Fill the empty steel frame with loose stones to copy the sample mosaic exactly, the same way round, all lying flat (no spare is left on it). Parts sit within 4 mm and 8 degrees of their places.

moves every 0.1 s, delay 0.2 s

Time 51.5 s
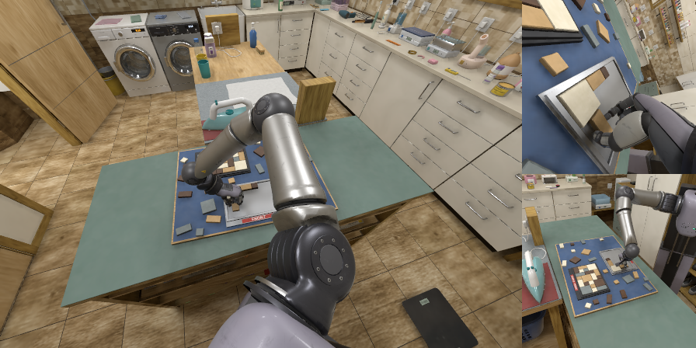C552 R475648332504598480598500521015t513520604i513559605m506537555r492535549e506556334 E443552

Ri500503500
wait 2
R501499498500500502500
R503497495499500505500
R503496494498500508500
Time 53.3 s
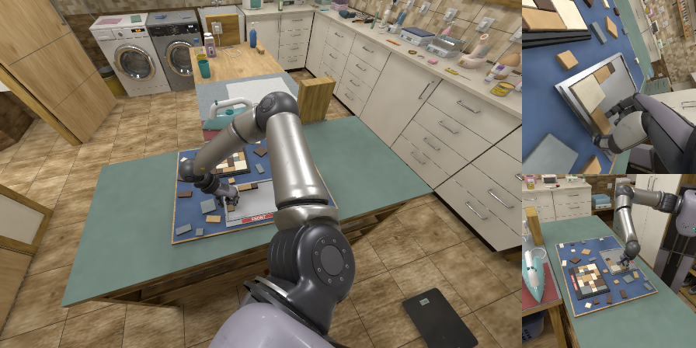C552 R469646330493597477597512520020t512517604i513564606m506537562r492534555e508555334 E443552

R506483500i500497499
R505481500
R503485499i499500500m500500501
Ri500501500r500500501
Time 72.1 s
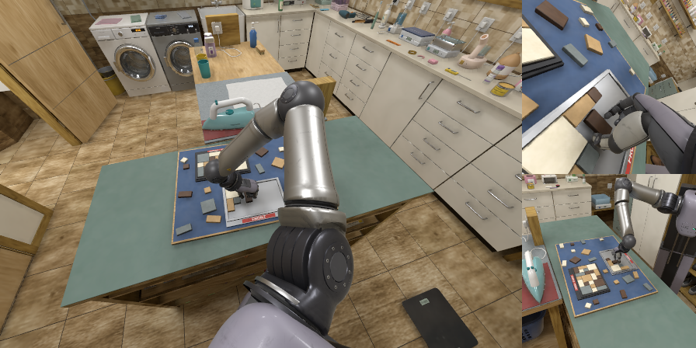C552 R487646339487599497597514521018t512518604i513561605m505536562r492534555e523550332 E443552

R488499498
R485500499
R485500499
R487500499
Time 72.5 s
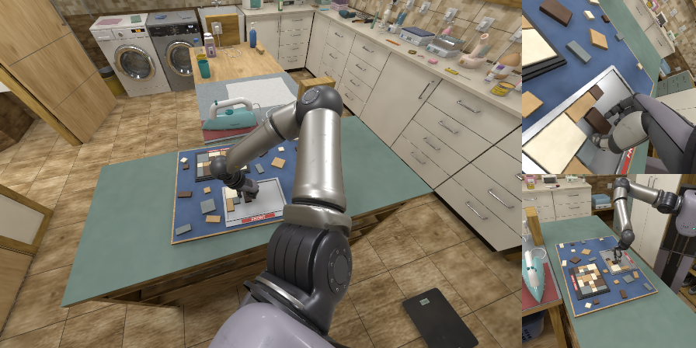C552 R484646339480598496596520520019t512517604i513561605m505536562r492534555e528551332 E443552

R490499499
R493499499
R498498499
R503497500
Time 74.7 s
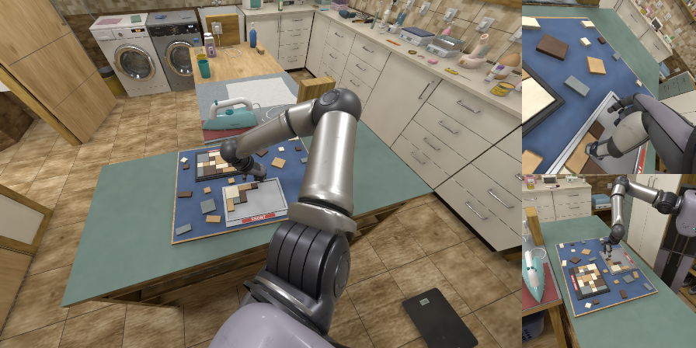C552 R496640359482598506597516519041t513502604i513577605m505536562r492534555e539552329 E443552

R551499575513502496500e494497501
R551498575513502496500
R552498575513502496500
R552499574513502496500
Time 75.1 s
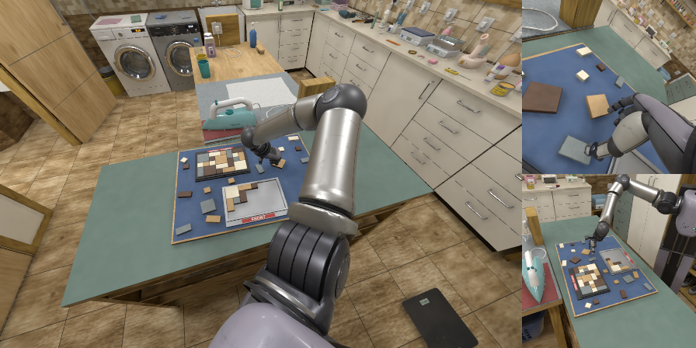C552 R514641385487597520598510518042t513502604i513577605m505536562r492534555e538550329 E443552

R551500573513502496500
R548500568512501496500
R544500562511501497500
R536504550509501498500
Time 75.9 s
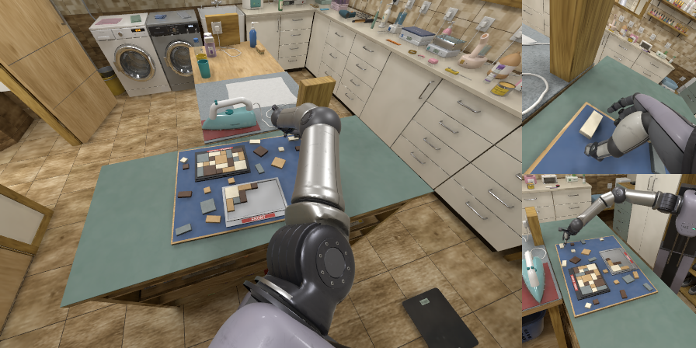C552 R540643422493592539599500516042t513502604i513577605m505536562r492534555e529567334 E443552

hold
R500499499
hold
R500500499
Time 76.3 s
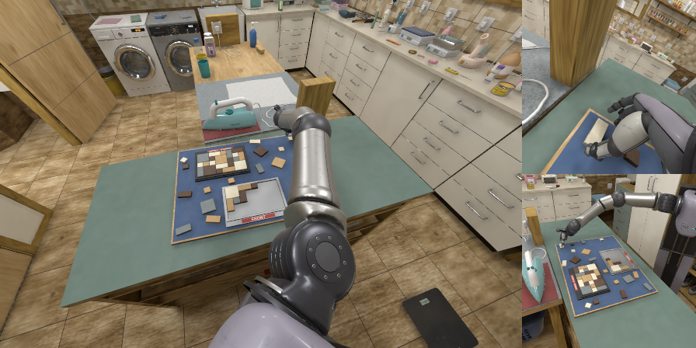C552 R541643423493591540599500516042t513502604i513577605m505536562r492534555e528569334 E443552

R499506499500502500500
R498513499500503500500
R498516499
R498515499
R499510498
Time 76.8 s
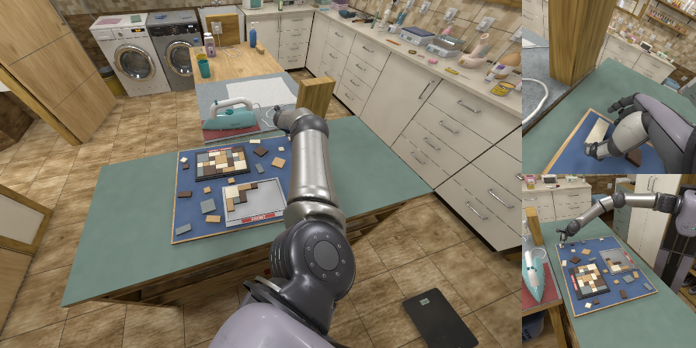C552 R540646423494591540599500514042t513502604i513577605m505536562r492534555e526572335 E443552

R500506498
hold
hold
hold
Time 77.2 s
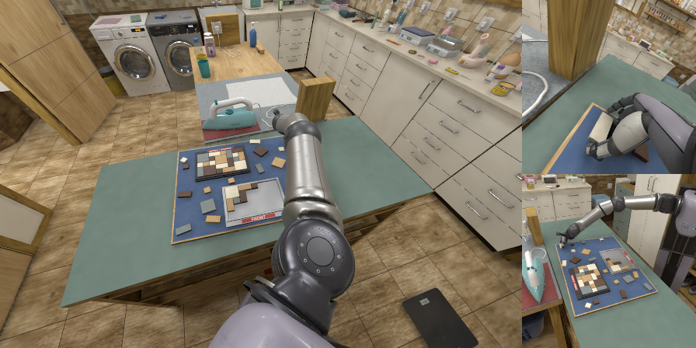C552 R540650423494591540599500514042t513502604i513577605m505536562r492534555e524575335 E443552

hold
Rt500504500i500496500
Rt500511500i500489500
Rt500505500i500496500
Rt500509500i500492500m500500498r500501498
R500499499t500512499i500489499m500500497r500500497
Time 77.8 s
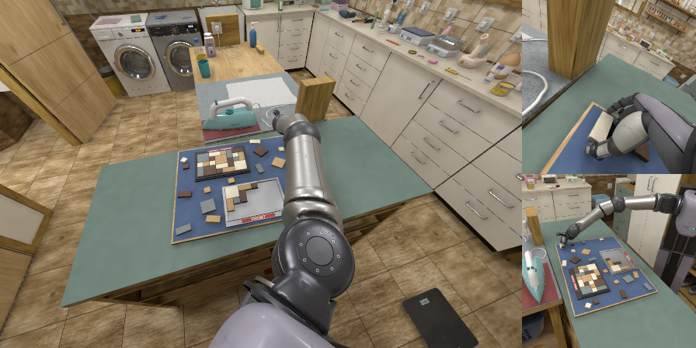C552 R540650423494591540599500514035t513506604i513572605m505536562r492534555e524575335 E443552

R500495499
R499490498t500512499i501488499m500500497r500500498
R496482491t500512499i501488499m500500497r500500498
R491476482r500500498
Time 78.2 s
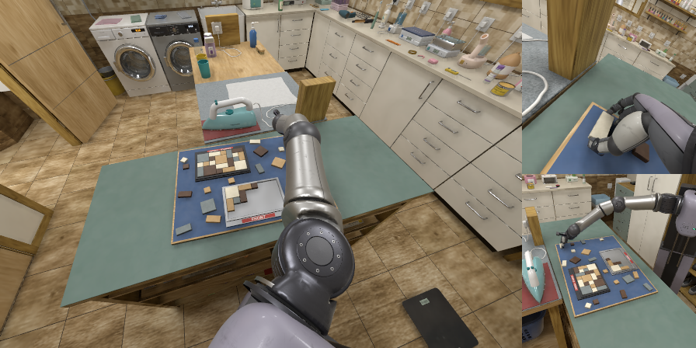C552 R540649423494591540599500514030t513510604i512569605m505536559r492534552e525574335 E443552

R485477469m500500497r500500498
R477481458500499500500
R470488448t501512499m500500497r500500498
R464493440500498500500
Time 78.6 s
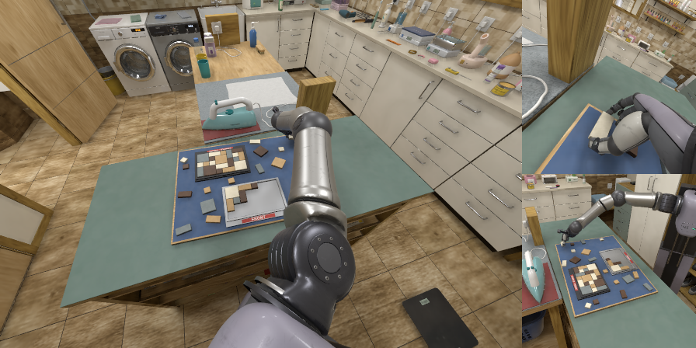C552 R538643418495591540599500513030t513510604i513569605m505536556r492534550e533563333 E443552

R461497434501498500500
R460498430500498500500m500501499r500501499e493462493
R461498429500498500500e482461495
R462498428
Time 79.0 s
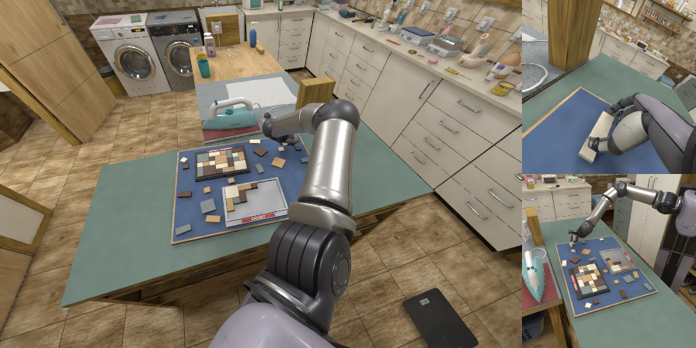C552 R527641400494591540599500516030t513510605i513569605m506536554r492534548e539554330 E443552

R462499427499499500500
R462500427499499500500r499501499
R461500428499498500500
R461500428e483501504
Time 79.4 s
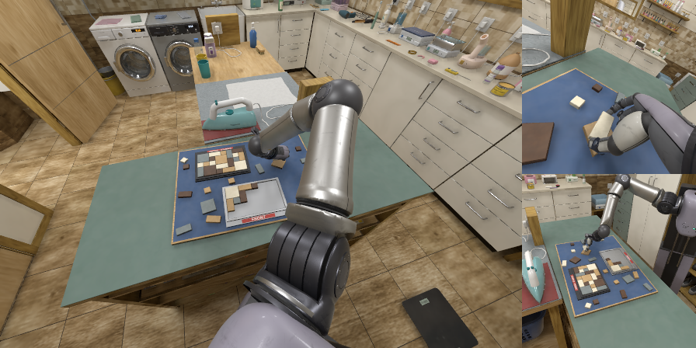C552 R513641376492591540598500518030t513510605i513569605m505537553r492535548e533545329 E443552

R462499432500498499500
R465500438
R472501449
R478504460499499500500
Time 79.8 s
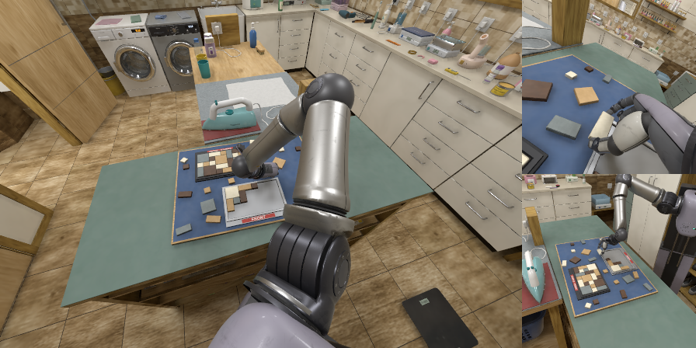C552 R503641358492591540598500519030t513510605i513569605m505537553r491536547e528545330 E443552

R486504473
hold
hold
hold
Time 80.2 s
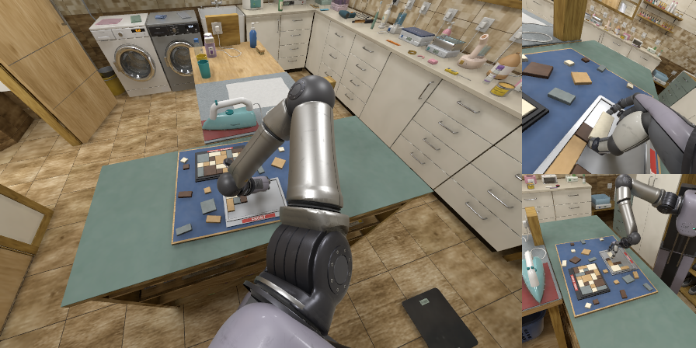C552 R496642346492591540598500520030t513510605i513569605m505537553r491536547e522547331 E443552

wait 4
R499500500
hold
hold
R499499499
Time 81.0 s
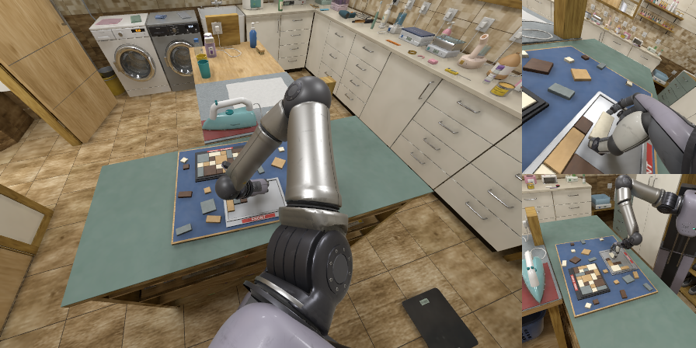C552 R496643345492591540598500521030t513510605i513569605m505537553r491536547e521547332 E443552

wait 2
R499504500
R499510500
R499513500
R499513500
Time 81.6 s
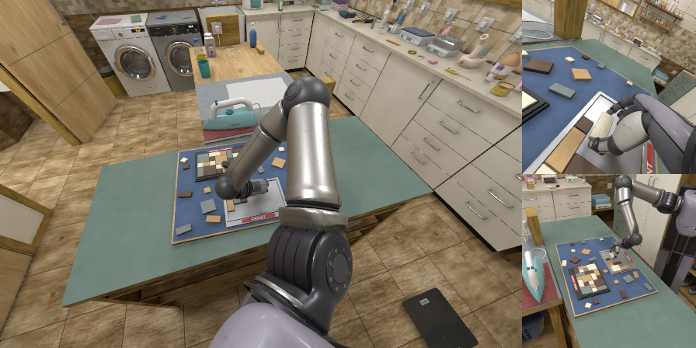C552 R495643345492591540598500521030t513510605i513569605m505537553r491536547e520548332 E443552

R500510500
R500507500
hold
hold
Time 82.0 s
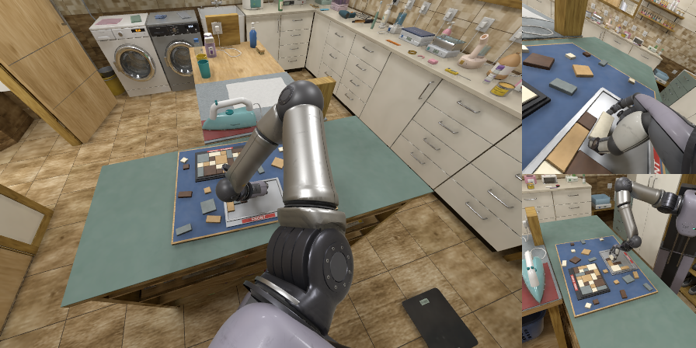C552 R495647346492591540598500520030t513510605i513569605m505537553r491536547e518550333 E443552

hold
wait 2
Rt501509499i500491499
Rt500503500i500497500
Rt500499500i500501500
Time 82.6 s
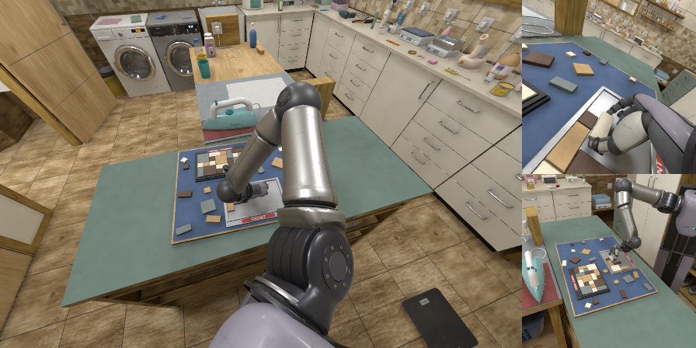C552 R495648346492591540598500521030t513510605i513569605m505537553r491536547e518550333 E443552

Rt500498500i501502500
Rt500496500i501503500
Rt500495500i500504500
Rt500494500m500499504r500499504
Rt499494500m500500505
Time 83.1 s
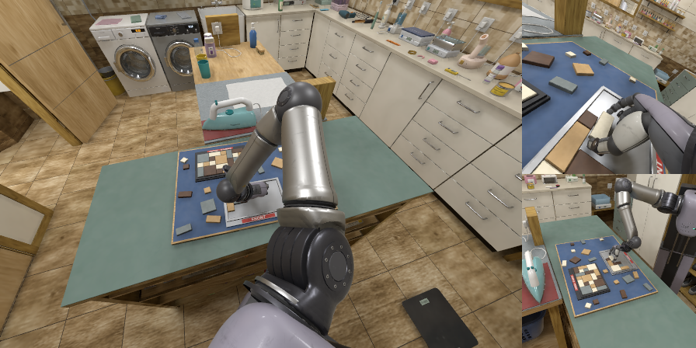C552 R495648346492591540598500521034t514508605i513573605m505537553r491536547e518550333 E443552

R500499498m500500505r500500505
R502497495500500503500t498496500m500500505r501499505
R503495491499500507500m500500504
R503494491498500510500t500501500m500500503
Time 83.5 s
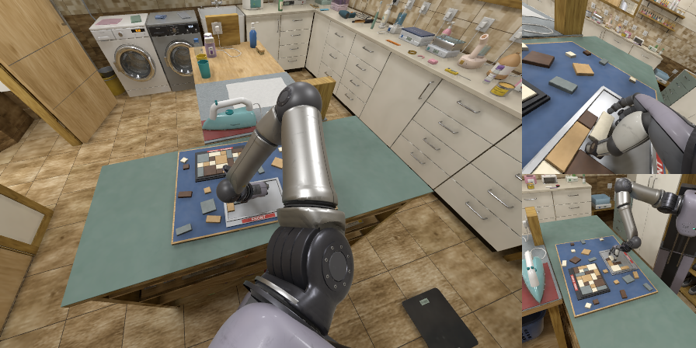C552 R495648345491591540598500521040t513502605i513575605m505537559r491535552e518550333 E443552

R500494493498500511500m500500502r500500501e531499496
R495496496498500508500r500500501
R490498498499500505500
R487499499t500501500
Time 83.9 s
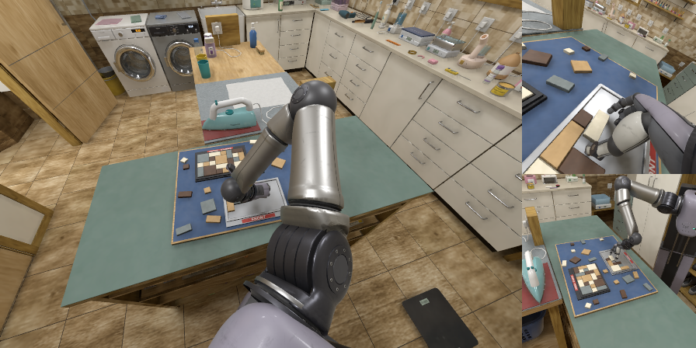C552 R495646343482591538597511521040t513503605i513575605m505537562r492534555e526549332 E443552

R485499499
R486499499
R488499499
R492500498
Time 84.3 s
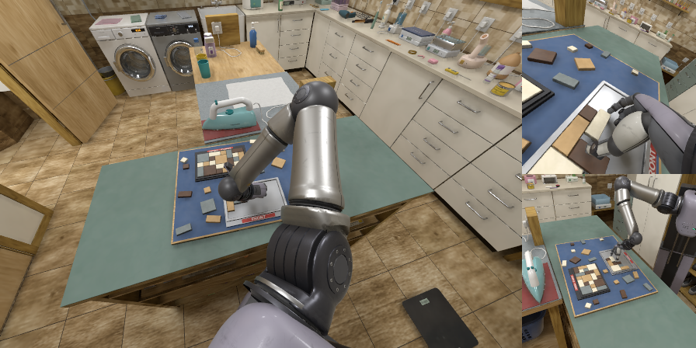C552 R491646343480591537597513520039t513504605i513575605m505537562r492534555e524549332 E443552

R495499499
R500498500
R504495501i500498500
R506488501
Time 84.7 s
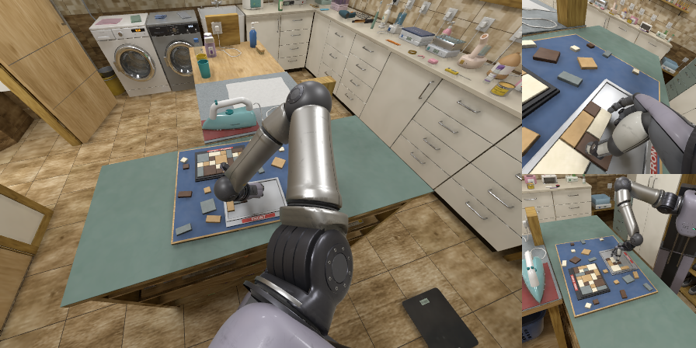C552 R490645343480591537597513520040t513504605i512576605m505537562r492534555e522549332 E443552

R505481500
R503482499
hold
hold
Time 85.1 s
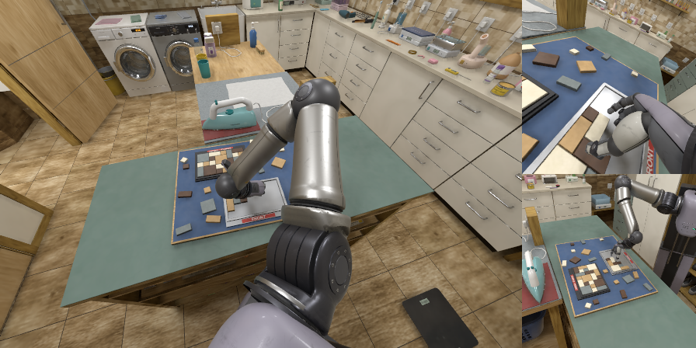C552 R491641344480591537597513521039t513504605i513574605m505537562r492534555e527547331 E443552

hold
hold
R506499512498499499500t500503500i500495500
R513499526496499497500t500510500i500489500
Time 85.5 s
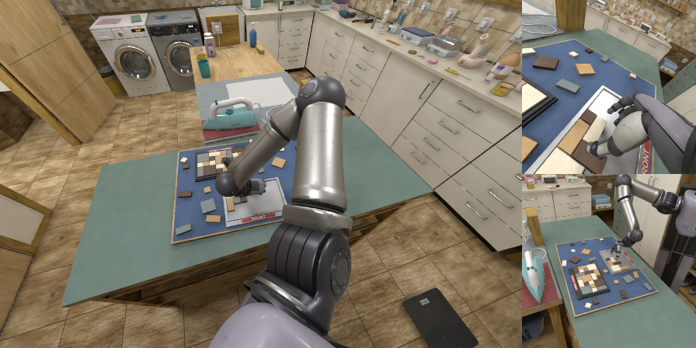C552 R491640343480591537597513520039t513504605i513574605m505537562r492534555e528546330 E443552

R523499546492499495500t500510500i500494500
R531500562489499494500t500508500i500495500e523499494
R536499573487499493500t500500499i500497500e520503496
R539499578487498492500t500503499i501491499m500500498r500500498e513509500
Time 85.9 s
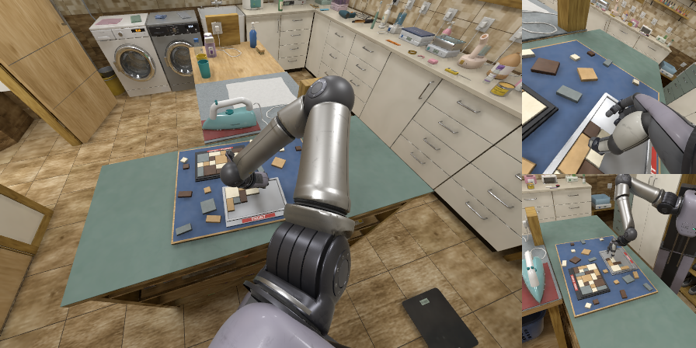C552 R497640355483594531597510521026t513513605i513566605m505537562r492534555e533546329 E443552

R540499580487498492500t500499500i500499500m499500500r499500500e506516504
R541499580487498492500t500505500i500496500
R540499578487499492500t500501501i500503501m500500501r500500501
R539499576487499492500t500501500
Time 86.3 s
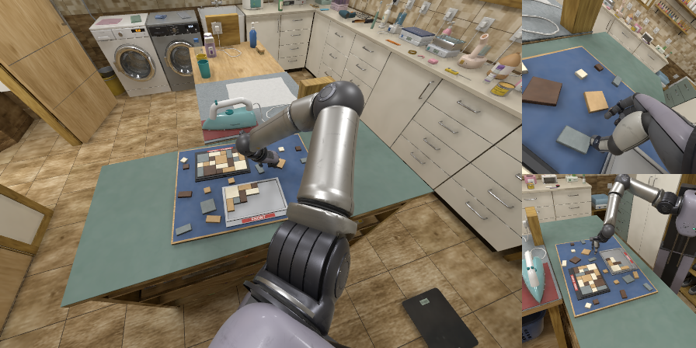C552 R509641378491598516598506521022t513514604i513562605m505537562r491534555e536550330 E443552

R534503566489499493500i500502500
R527508555491499494500
R517509536
R508507519497499498500
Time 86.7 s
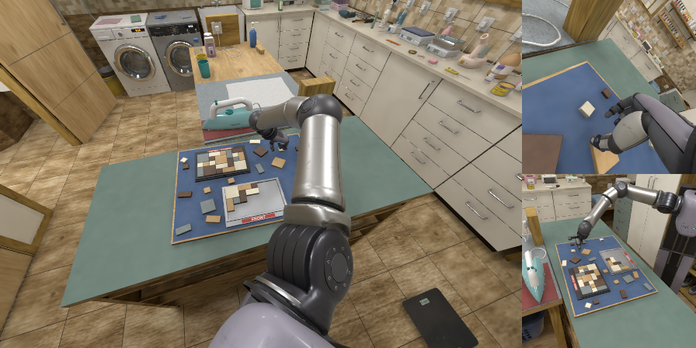C552 R521642400498600503598501521022t513515604i513563605m505537562r492534555e527559334 E443552

hold
R500500501500500500500
hold
hold
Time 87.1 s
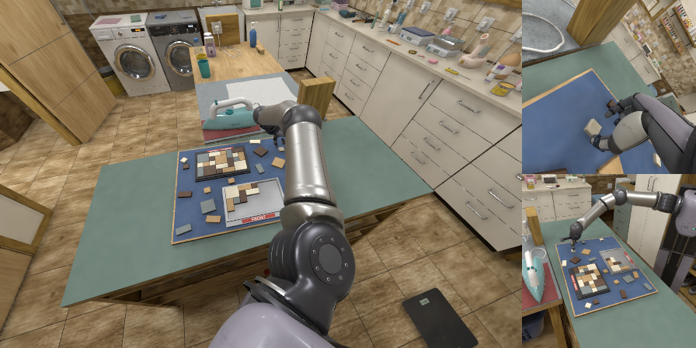C552 R524643405500600500598500522022t513515604i513563605m505537562r492534555e522564335 E443552

R500507498
R500514498
R500517498
R500515499
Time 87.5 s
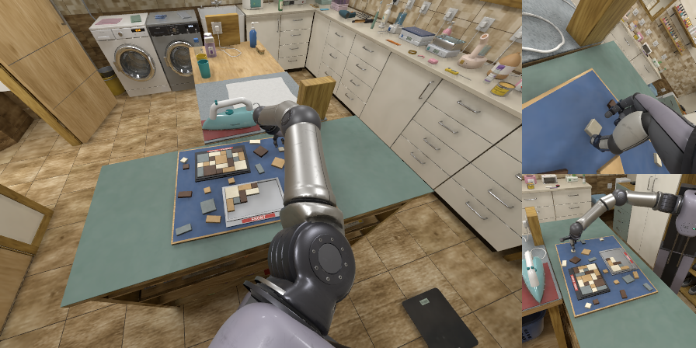C552 R524645405500600500598500521022t513515604i513563605m505537562r492534555e521565335 E443552

R500510499
R500506499
hold
hold
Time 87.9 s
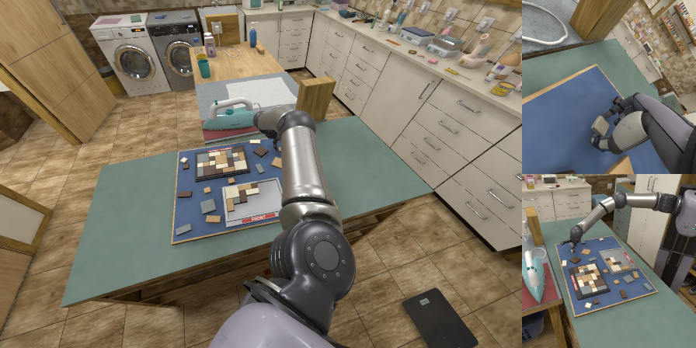C552 R524649405500600500598500521022t513515604i513563605m505537562r492534555e520568335 E443552

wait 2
Rt500508500i500492500
Rt500503500i500498500
Rt500507499i500493499m500500499r500500499
Rt500511498i501488498m500500497r500500497
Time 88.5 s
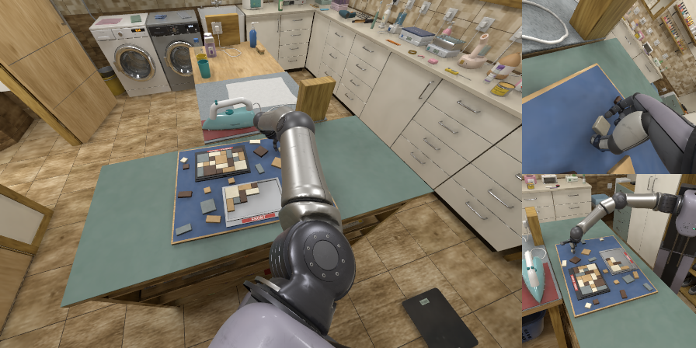C552 R524649405500600500598500521018t513518604i513562606m505537562r492534555e519568336 E443552

Ri501488498
Rt500509498i501490498m500500497
R500497498t501509498i501490497m500500497r500500498
R500493498t501510497i501490497r500500498
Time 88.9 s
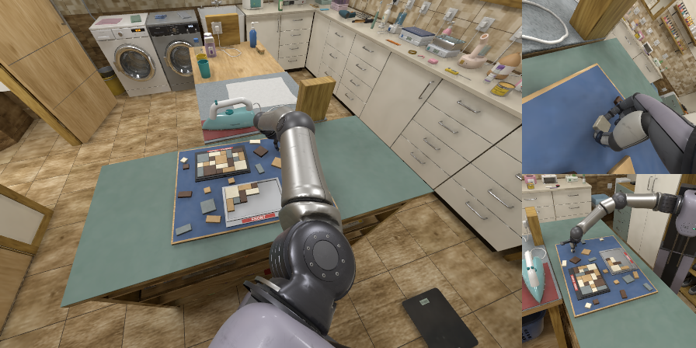C552 R524650405500600500598500521011t513523604i513557605m505537559r492534553e519568336 E443552

R497486494t501510498m500500497r500500498
R493479486r500500498
R486477473
R479479459m500500498r500501498
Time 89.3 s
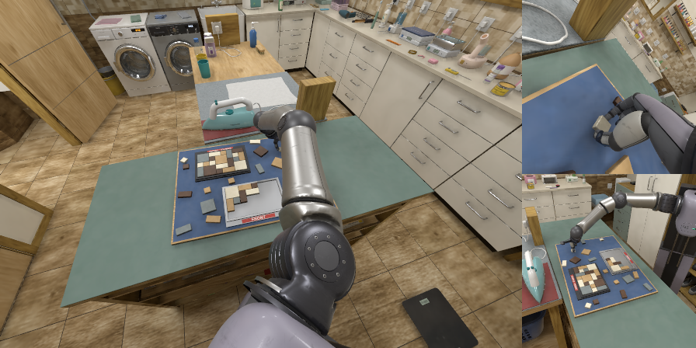C552 R523648404500600500598500521010t513523604i512556605m505537556r492534550e521565335 E443552

R471484446
R465491434e517473492
R460495426m500501499r500501499
R459498421
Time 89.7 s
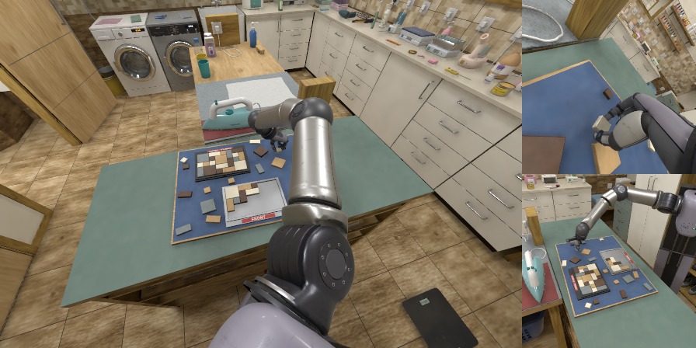C552 R517642392500600501598500521010t513523604i512556605m506537554r492535548e529556333 E443552

R458498420
R458499419
R458499419
R458500419499501500500
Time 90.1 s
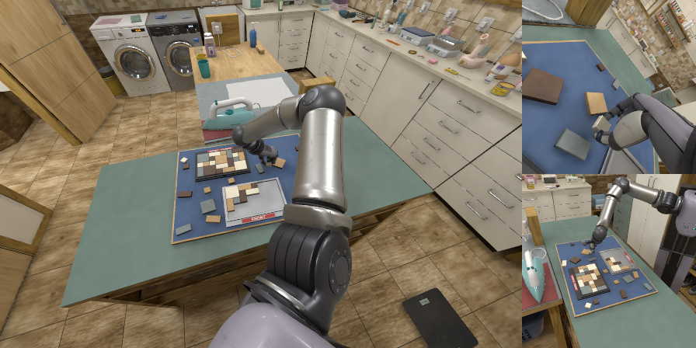C552 R502641366500600501598500522011t513523604i512556605m505538553r492536548e528549331 E443552

R459500422
R462500428
R468501438
R475503450
